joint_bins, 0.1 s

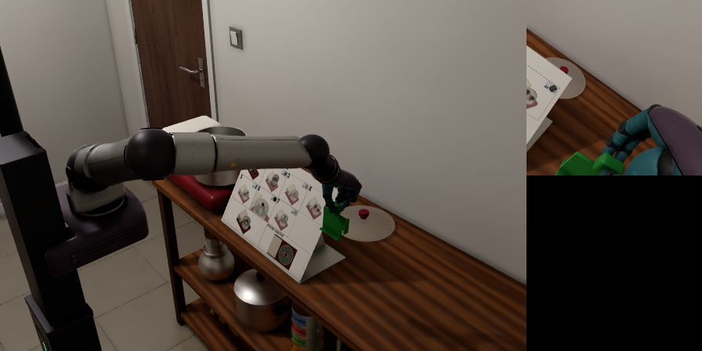R joints 87 64 71 81 -43 43 -22, 520 -373 323, 0 7 -100, 100 0 0, 9, tips 15 35 124, 23 59 125, 6 59 125, -10 42 56, -22 42 51. Torso joints 836. Base. Camera -307 -1134 1054, 54 68 -50, 77 -63 -3

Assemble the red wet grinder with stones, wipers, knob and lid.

128 124 131 125 132 134 128 0 128 128 128 128 127 128 128 128 128 128 128 128 128 128 128 128 128 128 128
